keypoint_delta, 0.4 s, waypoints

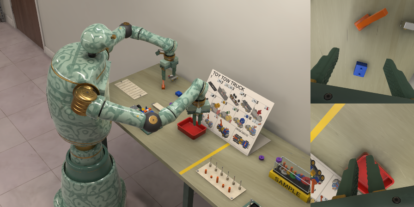R 205 1258 1586, 0 100 -1, -99 0 -16, 14. L 79 1303 2104, 0 100 0, 76 0 65, 72. Base. Camera 1410, 0 58 81, 100 0 0

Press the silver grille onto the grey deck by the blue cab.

R500500500 L540531614501499503502501501 B500500500
